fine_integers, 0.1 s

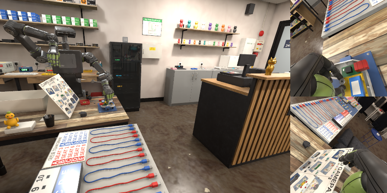R 424 -44 1107, 0 0 -100, 100 0 0, 96, tips 15 -12 123, 21 106 124, 4 106 125, -13 107 122, -28 104 102. L 595 312 803, -1 0 -100, -97 -25 1, 1, tips 15 -36 123, 18 -61 124, 6 -43 73, -10 -40 65, -22 -39 59. Base. Camera 1747 138 1244, -86 40 -32, 41 91 4
42384,-4400,110654,22209,22205,-39,9600,1495,-1202,12307,2111,10564,12424,395,10632,12533,-1254,10667,12163,-2815,10435,10223,59514,31174,80350,24808,-19159,-76,147,1496,-3552,12280,1796,-6055,12419,615,-4343,7335,-1022,-4032,6494,-2152,-3869,5870,0,0,0

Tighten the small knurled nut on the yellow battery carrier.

42441,-4442,110632,22218,22212,-26,9600,1492,-1200,12307,2112,10562,12425,393,10631,12533,-1256,10666,12164,-2816,10434,10224,59597,30931,80511,26817,-16363,-90,0,2109,-7541,9941,2321,-2335,10118,616,-4339,7083,-986,-4030,6242,-2088,-3956,5612,2,2,1
